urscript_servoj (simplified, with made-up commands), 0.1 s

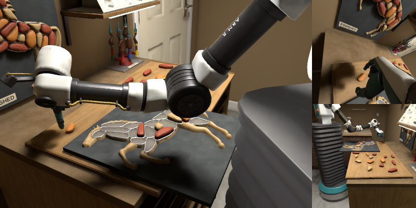R joints 27 16 72 -21 -89 72, 506 -458 76, 0 0 -100, 18 -98 0, 39, tips 15 10 124, 15 84 125, 6 43 74, -10 40 66, -22 39 60. Torso joints 443. Base. Camera 354 239 471, -17 -86 -47, -98 20 -1
servoj([0.4701, 0.2785, 1.2613, -0.3683, -1.5536, 1.2577])
rq_move(152)
set_thumb([0.015, 0.010, 0.124])
set_index([0.015, 0.084, 0.125])
set_middle([0.006, 0.043, 0.074])
set_ring([-0.010, 0.040, 0.066])
set_little([-0.022, 0.039, 0.060])
set_torso([0.443])
set_base([0.000, 0.000, 0.0000])

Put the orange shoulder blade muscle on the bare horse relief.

servoj([0.5356, 0.2741, 1.1167, -0.4165, -1.6197, 1.4769])
set_little([-0.021, 0.039, 0.059])
set_base([0.000, 0.000, 0.0002])
